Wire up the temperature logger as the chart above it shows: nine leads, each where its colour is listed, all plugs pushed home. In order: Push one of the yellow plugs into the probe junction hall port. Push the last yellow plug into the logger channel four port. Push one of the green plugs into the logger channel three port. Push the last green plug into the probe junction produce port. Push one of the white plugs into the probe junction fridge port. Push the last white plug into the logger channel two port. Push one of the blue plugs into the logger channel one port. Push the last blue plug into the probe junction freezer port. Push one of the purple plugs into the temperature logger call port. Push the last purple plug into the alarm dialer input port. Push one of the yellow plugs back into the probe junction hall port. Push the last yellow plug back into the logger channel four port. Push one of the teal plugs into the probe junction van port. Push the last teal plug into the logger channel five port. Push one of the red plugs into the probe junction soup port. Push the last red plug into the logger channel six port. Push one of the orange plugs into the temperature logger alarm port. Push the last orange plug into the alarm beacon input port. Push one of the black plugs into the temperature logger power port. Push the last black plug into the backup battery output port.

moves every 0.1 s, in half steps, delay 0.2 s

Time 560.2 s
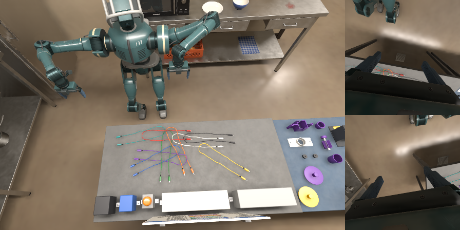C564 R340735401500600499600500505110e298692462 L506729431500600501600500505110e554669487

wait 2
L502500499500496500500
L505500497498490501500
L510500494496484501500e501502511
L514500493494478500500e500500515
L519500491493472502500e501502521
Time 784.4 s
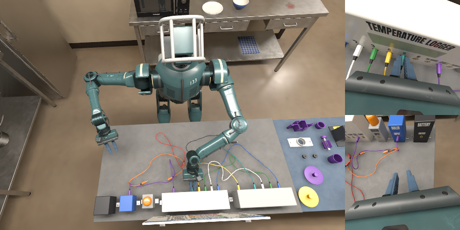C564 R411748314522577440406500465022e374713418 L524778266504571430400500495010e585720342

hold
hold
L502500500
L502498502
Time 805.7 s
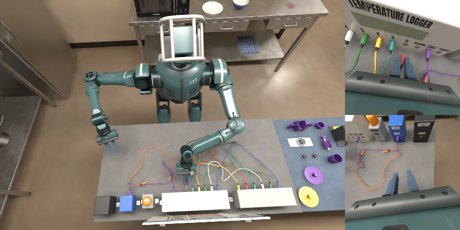C564 R411748314522577440406500465022e374713418 L515778273504575434400501495011e580722342

L500502502
L500502500
L498500494
L497502486
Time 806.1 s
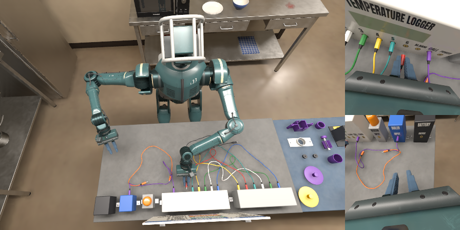C564 R411748314522577440406500465022e374713418 L515779273504575434400500495011e580722342

L497500484500498502500
L501500486
L501500486498500500500
L501500484
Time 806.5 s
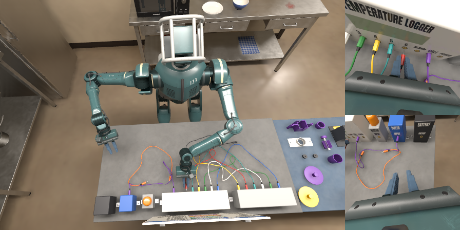C564 R411748314522577440406500465022e374713418 L515779270504575434400500494011e578722342

L501500484
L501500482
L501496476
L502494474
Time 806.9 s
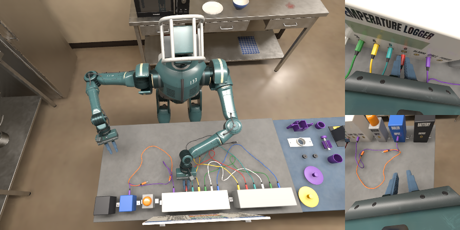C564 R411748314522577440406500465022e374713418 L515779268504575434400500494011e576722341

L502494474
L501494480
L500498494
L500500502
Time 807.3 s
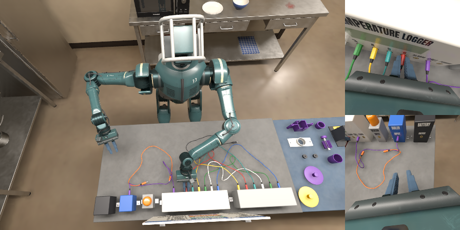C564 R411748314522577440406500465022e374713418 L515779266504576435400501494011e575722341

L500500504
hold
hold
L500500502500500500511
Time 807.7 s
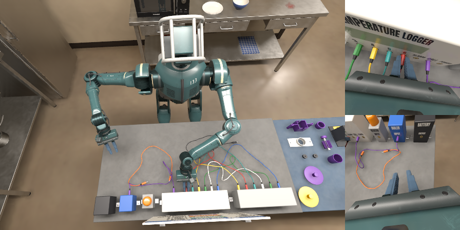C564 R411748314522577440406500465022e374713418 L515779266504574433400500495011e576722341

hold
hold
hold
L500496504502502500500
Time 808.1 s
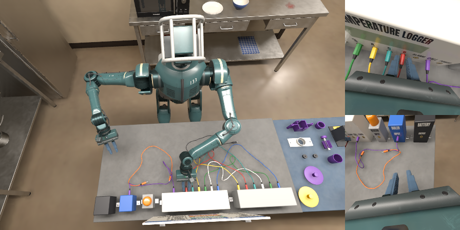C564 R411748314522577440406500465022e374713418 L515779266504574433400500495022e576723341

L495478520504510500500
L488458539506522500500
L468450564510542499500
L451456583514556497500e540464502
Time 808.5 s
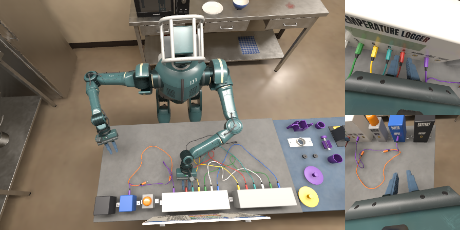C564 R411748314522577440406500465022e374713418 L514775270499576435400500502022e580720341

L439468591516564495500e528466502
L437482588516566495500e510476499
L433494586516568493500
L433498584515566491500
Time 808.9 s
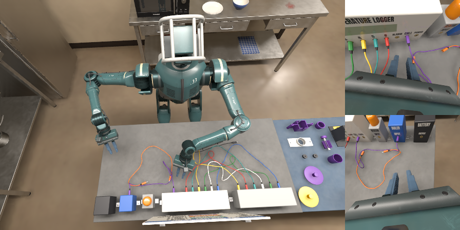C564 R411748314522577440406500465022e374713418 L502768288476583450410501544022e586714342

L431502582513566489500
L433504580511566487500
L433508578511566485500
L434510574509564484500
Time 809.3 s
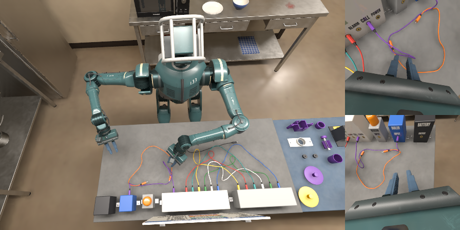C564 R411748314522577440406500465022e374713418 L488768305465590473441501581022e580712340

L436512568505560486500
L445514559503554486500
L458516542503544488500
L471514524502530492500
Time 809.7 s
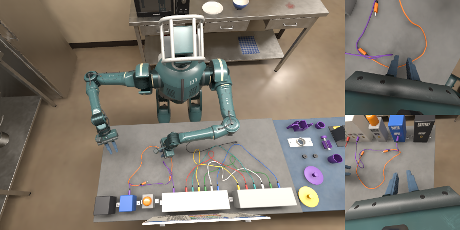C564 R411748314522577440406500465022e374713418 L475771319468594493481501598022e567712339

L485510511500516496500
hold
hold
hold
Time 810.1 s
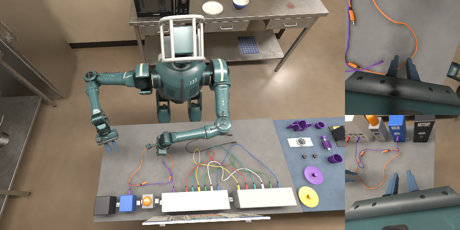C564 R411748314522577440406500465022e374713418 L471773323471596498495500600022e561713339

hold
B499500500
B491500500
B478501500
B467501500
B468501501
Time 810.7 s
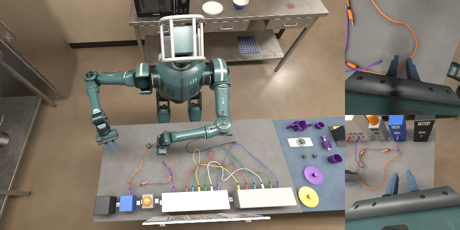C564 R411748316522577440406500465022e374713419 L471773324471596499495500600022e561713340

B480501501
hold
hold
hold
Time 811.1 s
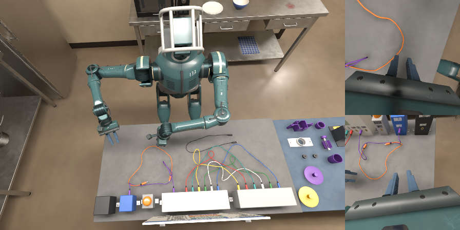C564 R411748327522576440406500465022e374713431 L471772336471596498495501600022e561713352

hold
hold
hold
L482514499500500500493
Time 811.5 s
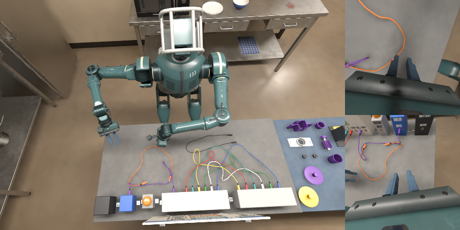C564 R411748326522577440406500465022e374713430 L471773335471596498495500600022e561713352

L464528498
L456544499
L458552498
L470554498
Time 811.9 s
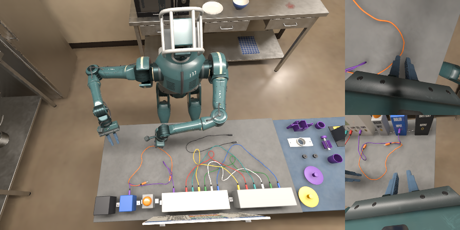C564 R411748327522577440406500465022e374713430 L466778335471596498495500600015e555716353

L482548499
L494538500
L498528500
hold
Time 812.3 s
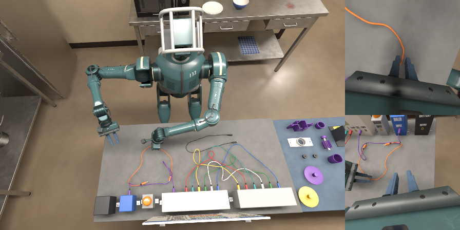C564 R411748327522577440406500465022e374713430 L461788335471596498495500600015e549721355

L500504500
hold
L500500500500500500485
hold
hold
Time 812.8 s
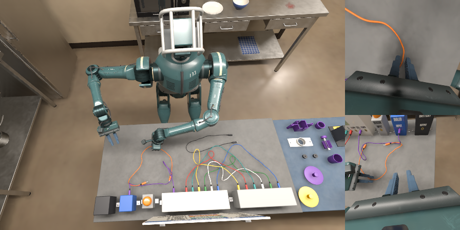C564 R411748327522577440406500465022e374713430 L461790335471596498495500600015e549722355

hold
hold
hold
hold
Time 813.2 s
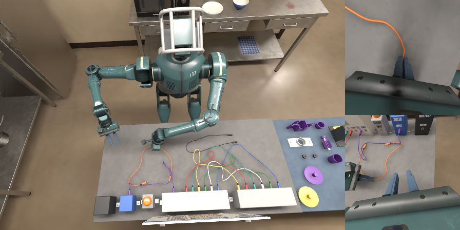C564 R411748327522577440406500465022e374713430 L461790335471596498495500600003e549722355

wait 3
L523494511
L549488523
L572488530
L580492535
L584496537
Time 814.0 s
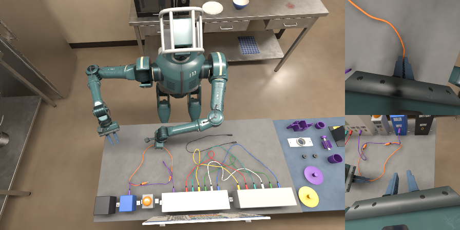C564 R411748327523577440406500465022e374713430 L470788339470595498495501600003e559721353

L584496539
L584496539
L584498539
L584500539
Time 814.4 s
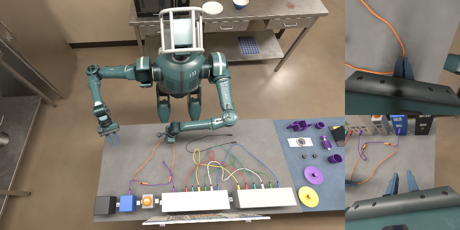C564 R411748327523577440406500465022e374713430 L485787345470595498495501600003e573719353

L586500539
L584500537
L584500537e580486533
L584500539
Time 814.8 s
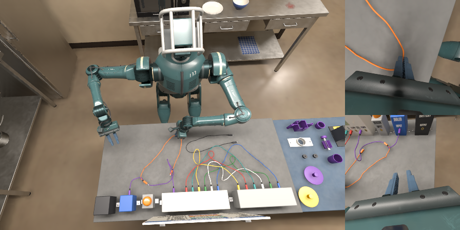C564 R411748327523577440406500465022e374713430 L505787354470595498495501600003e595718359

L584500539
L582504537
L576506535
L560510528
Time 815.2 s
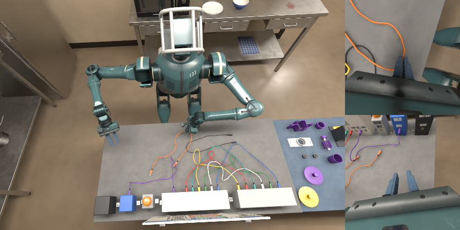C564 R411748327523577440406500465022e374713430 L523787363470595498495500600003e612716368

L539512516
L520510507
hold
hold
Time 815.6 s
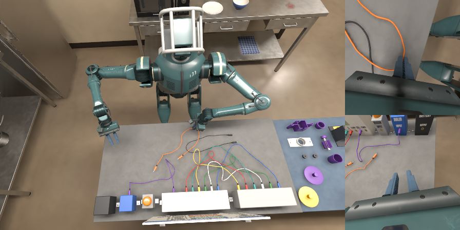C564 R411748327523577440406500465022e374713430 L532789367470595499495500600003e621716376

hold
L500500500498500500519
hold
L500500500
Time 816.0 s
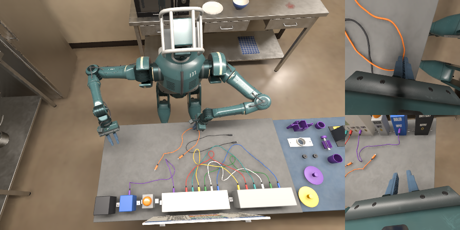C564 R411748327522577440406500465022e374713430 L532789367470596498495500600010e621716376

L500492500
L500468500e502478498
L500444500e506462498
L500432500
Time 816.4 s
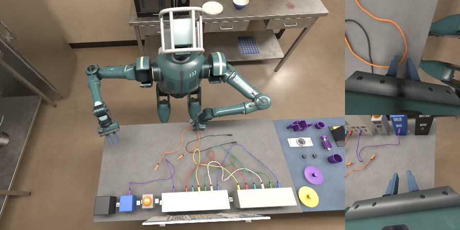C564 R411748326522577440406500465022e374713430 L532786367470595498495501600022e621714376

L500438500
L500462502
L500486500
hold
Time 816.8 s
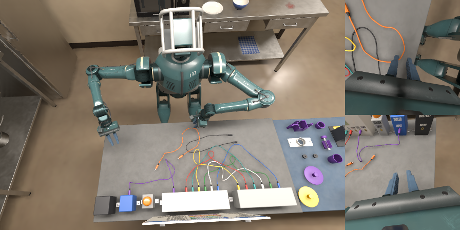C564 R411748327523577440406500465022e374713430 L532774367470596498495501600022e622707376

hold
L493498480500490508500
L485496453499478516500
L477494420497468522500
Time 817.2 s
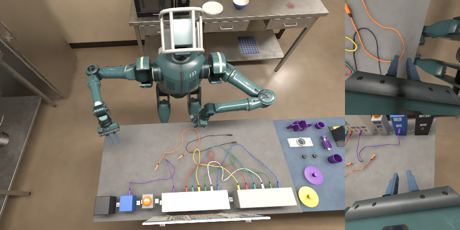C564 R411748327523577440406500465022e374713430 L532774365469595497493501600022e623707377

L468494398494464526500e492512494
L463498384492462528500
L463502382490460527500
L464510392490464525500
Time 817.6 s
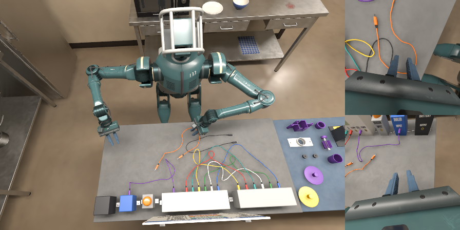C564 R411748327522577440406500465022e374713430 L525773345455588484468500595022e621710376

L468514406489468523500
L472518430491474517500
L479520455493482512500
L487514477
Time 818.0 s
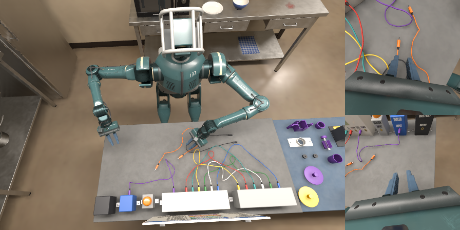C564 R411748326522577440406500465022e374713430 L519776326447579467447500585022e616718372

hold
L500500500498498500500
hold
L500500500
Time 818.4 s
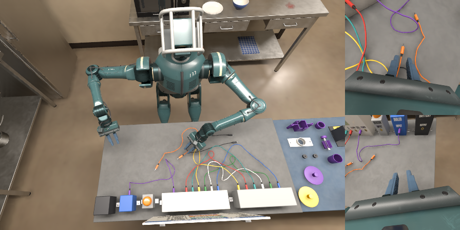C564 R411748327522577440406500465022e374713430 L517778323447577464444500583022e615721371

hold
hold
hold
L500500498
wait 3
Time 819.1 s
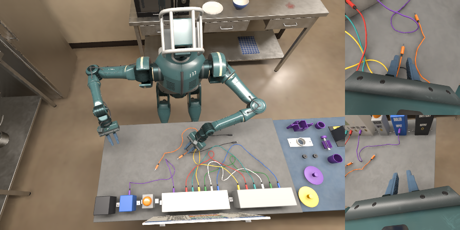C564 R411748327522577440406500465022e374713430 L517778323447577463443500582022e615721371

L487508491e489498489
L475520482
L467532478
L469538478500498500500
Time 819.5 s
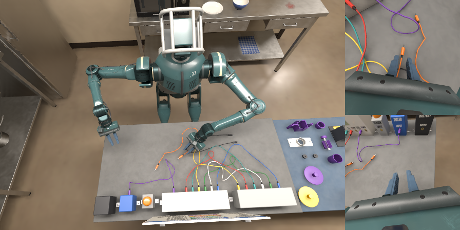C564 R411748327522577440406500465022e374713430 L515779321447577463443500582022e612721369

L475536480
L481532485
L487526489
L492518494
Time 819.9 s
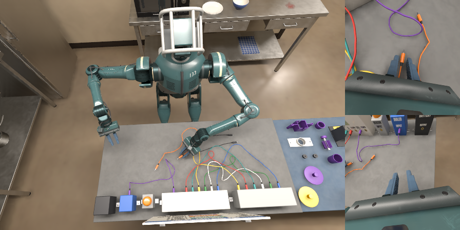C564 R411748327522577440406500465022e374713430 L509787317448577463443500582022e605726366

L496510498
hold
hold
L500500500500500500478
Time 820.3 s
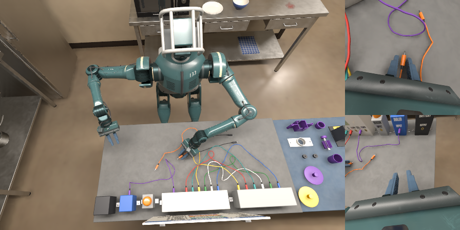C564 R411748327522577440406500465022e374713430 L508789316448577463443501582022e604728366

hold
hold
hold
hold
hold
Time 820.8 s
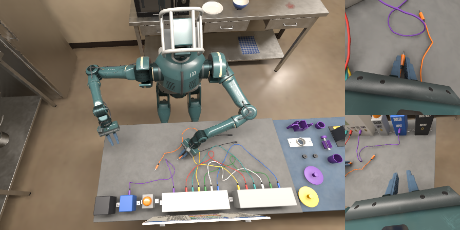C564 R411748327522577440406500465022e374713430 L508789316447577463443501582011e604728366

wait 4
L498474496500492500500
L499444486500482502500e498480492
L496424460500464502500
L496426434500448502500
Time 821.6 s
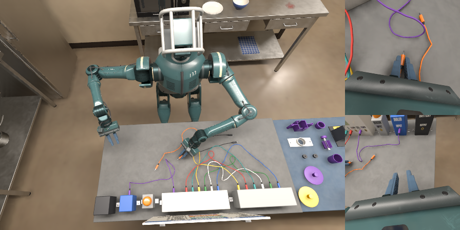C564 R411748327522577440406500465022e374713430 L508784315449576459438500578011e604726365

L493446417500438502500
L493470407498434502500
L494494401498432500500
L496508400496434500500e396508470
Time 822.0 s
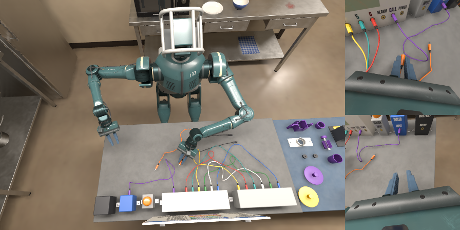C564 R411748327522577440406500465022e374713430 L507772299469575442411500546011e593725360

L496522402496440500500e393506478
L497532408496450500500
L500534432498466500500
L501526454498480500500
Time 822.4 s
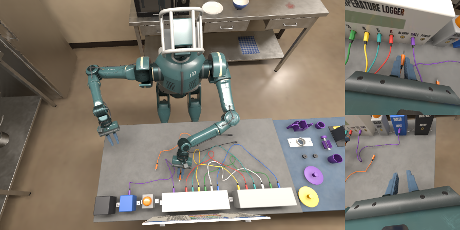C564 R411748327522577440406500465022e374713430 L506775278497574432400500504011e571727355

L501514476
hold
hold
L500502500
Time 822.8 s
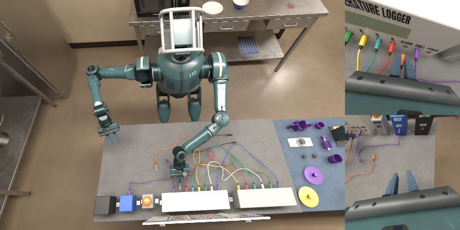C564 R411748326522577440406500465022e374713430 L506779272503573432400500495011e564728355

L500502498
L498504492
L499504486
L499502486
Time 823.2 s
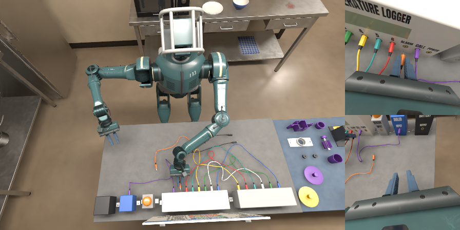C564 R411748327522577440406500465022e374713430 L506779272503573432400500496011e563728355

L499500486
L499500486500498502500
L501500484
L501500482
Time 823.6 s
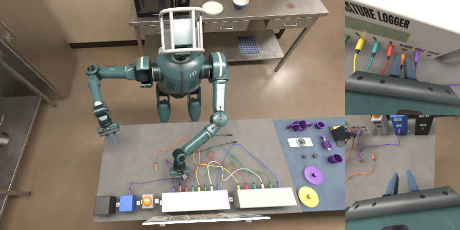C564 R411748327522577440406500465022e374713430 L506779269503573432400500495011e560727355

L503500476
L502500474
L502496474
L502496474
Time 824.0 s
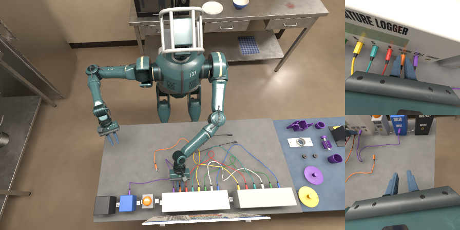C564 R411748327522576440406500465022e374713430 L506779266503574433400500495011e557727355

L503498482
L503500490
L502502500
hold
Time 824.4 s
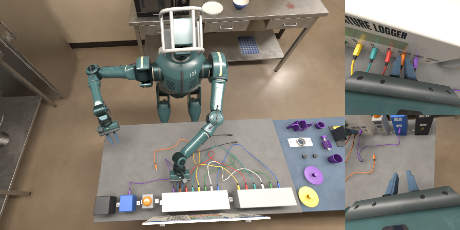C564 R411748327522577440406500465022e374713430 L506779265503574433400500495011e556726355

L500502500
L500502500
hold
hold
hold
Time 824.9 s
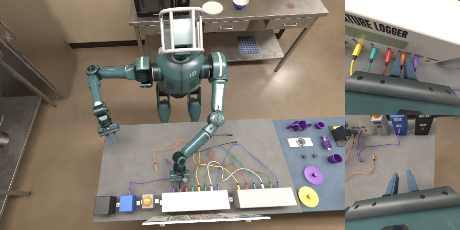C564 R411748327522577440406500465022e374713430 L506779265503573432400500495011e557727355

hold
L502504502
hold
hold
L500504502502500498511
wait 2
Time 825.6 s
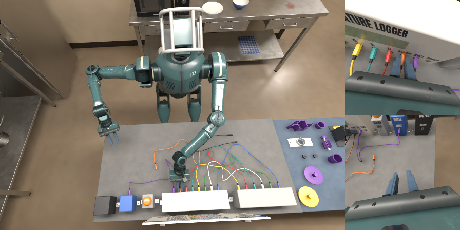C564 R411748327522577440406500465022e374713430 L506779265503573431400499495011e557727355

hold
R502500500 L502496502
R522510495 L507480514500502500500
R547522489500502500500 L518462529
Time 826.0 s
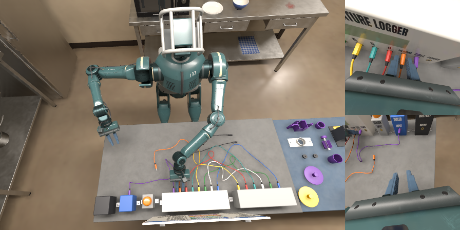C564 R411748327522577440406500465022e374713430 L506780266504573432400500495022e557727355

R577532481 L543450549500504500500
R600542476500502500500 L568448564502506500500
R610548472500502500500 L588454569502508500500
R614550473500504500500 L596460570502508500500
